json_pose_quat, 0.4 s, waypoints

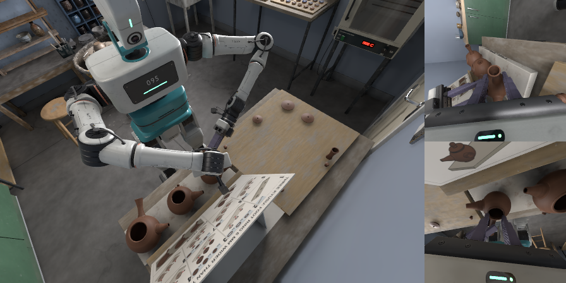R 445 10 129, -39 13 -91, -33 -94 0, 36. L 389 38 99, 26 -86 -44, -24 39 -89, 41. Base. Camera 758 -133 836, -48 27 -84, 60 80 -9
{"right": {"position": [0.445, 0.010, 0.129], "rotation": [0.034, -0.963, 0.164, 0.210], "gripper": 0.036}, "left": {"position": [0.389, 0.038, 0.099], "rotation": [0.046, -0.175, 0.832, -0.525], "gripper": 0.041}, "base": [0.000, 0.000, 0.000]}

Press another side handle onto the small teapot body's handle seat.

{"right": {"position": [0.445, 0.010, 0.136]}, "left": {"position": [0.381, 0.045, 0.104], "rotation": [0.047, -0.176, 0.832, -0.525]}}
